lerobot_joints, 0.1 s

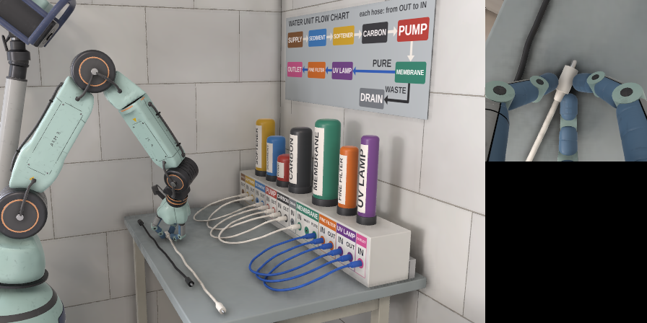R joints 2 12 125 49 46 -37, 358 120 13, -2 53 -85, 100 -6 -6, 14, tips 0 -18 146, 14 8 147, -8 8 141. Torso joints 128. Base. Camera 4 -1270 523, 39 90 -20, 92 -39 0
{"j1.pos": 1.9, "j2.pos": 12.0, "j3.pos": 124.7, "j4.pos": 48.7, "j5.pos": 45.5, "j6.pos": -36.6, "grip.pos": 10, "thumb_x.pos": 0.0, "thumb_y.pos": -17.6, "thumb_z.pos": 146.1, "index_x.pos": 13.8, "index_y.pos": 8.4, "index_z.pos": 146.7, "middle_x.pos": -7.8, "middle_y.pos": 7.9, "middle_z.pos": 141.2, "t1.pos": 128.2, "forward.pos": 0.0, "left.pos": 0.0, "turn_left.pos": 0.0}

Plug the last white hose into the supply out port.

{"j1.pos": 1.6, "j2.pos": 12.9, "j3.pos": 124.9, "j4.pos": 49.6, "j5.pos": 44.7, "j6.pos": -37.7, "grip.pos": 0, "thumb_x.pos": 0.0, "thumb_y.pos": 5.0, "thumb_z.pos": 134.2, "index_x.pos": -10.0, "index_y.pos": -5.5, "index_z.pos": 128.2, "middle_x.pos": 6.2, "middle_y.pos": -4.0, "middle_z.pos": 130.7, "t1.pos": 127.8, "forward.pos": 0.2, "left.pos": 0.0, "turn_left.pos": 0.0}
